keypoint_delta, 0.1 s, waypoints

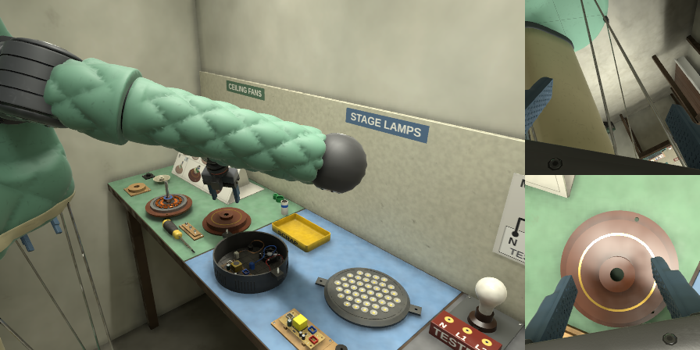R -138 583 1129, 10 95 31, 95 0 -30, 73. L -745 687 1053, 48 74 -47, 86 -50 9, 110. Base. Camera 679, -1 41 91, 100 2 0

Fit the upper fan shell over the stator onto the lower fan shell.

R503550494492500496496500508 L499501501501499499501500499 B500500500
